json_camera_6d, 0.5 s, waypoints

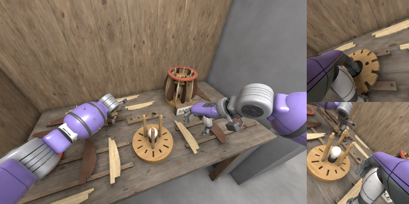R 169 99 469, -2 76 65, -66 -50 56, 62, tips 15 8 124, 24 86 126, 6 85 125, -10 40 66. L -264 105 699, 0 77 64, 75 43 -51, 60, tips 15 -10 124, 23 -86 125, 6 -85 125, -10 -40 66. Base. Camera 558, 0 -77 -64
{"right": {"position": [0.169, 0.099, 0.469], "rotation": [-0.751, 0.422, -0.508, -0.660, -0.501, 0.561], "gripper": 0.062, "thumb": [0.015, 0.008, 0.124], "index": [0.024, 0.086, 0.126], "middle": [0.006, 0.085, 0.125], "ring": [-0.010, 0.040, 0.066]}, "left": {"position": [-0.264, 0.105, 0.699], "rotation": [0.665, -0.478, 0.574, 0.747, 0.431, -0.507], "gripper": 0.060, "thumb": [0.015, -0.010, 0.124], "index": [0.023, -0.086, 0.125], "middle": [0.006, -0.085, 0.125], "ring": [-0.010, -0.040, 0.066]}, "base": [0.000, 0.000, 0.000]}

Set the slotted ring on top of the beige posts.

{"right": {"position": [0.168, 0.100, 0.469], "rotation": [-0.751, 0.422, -0.508, -0.660, -0.501, 0.561], "gripper": 0.062, "thumb": [0.015, 0.008, 0.124], "index": [0.024, 0.086, 0.126], "middle": [0.006, 0.085, 0.125], "ring": [-0.010, 0.041, 0.066]}, "left": {"position": [-0.264, 0.109, 0.702], "rotation": [0.665, -0.479, 0.574, 0.747, 0.431, -0.506], "gripper": 0.043, "thumb": [0.015, -0.019, 0.124], "index": [0.023, -0.076, 0.125], "middle": [0.006, -0.075, 0.125], "ring": [-0.010, -0.040, 0.066]}, "base": [0.000, 0.000, 0.000]}
